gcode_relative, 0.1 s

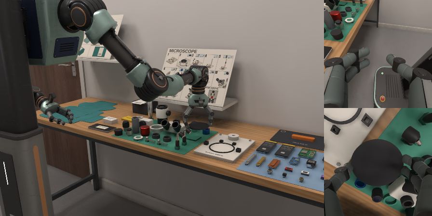R 471 -470 81, 0 0 -100, -57 82 0, 87, tips 0 -55 145, 12 50 146, -12 50 146. L 217 92 101, 0 -88 -47, -100 0 0, 30, tips 0 24 145, 12 -23 146, -12 -23 146. Base. Camera -751 -976 532, 84 47 -27, 48 -87 -3

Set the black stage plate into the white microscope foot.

T1 G91 G1 X-8.3 Y-18.9 Z6.5 A0.0 B-0.1 C-2.0 S73.0
T2 G91 G1 X0.0 Y0.0 Z0.0 A0.0 B0.0 C0.0 S29.5
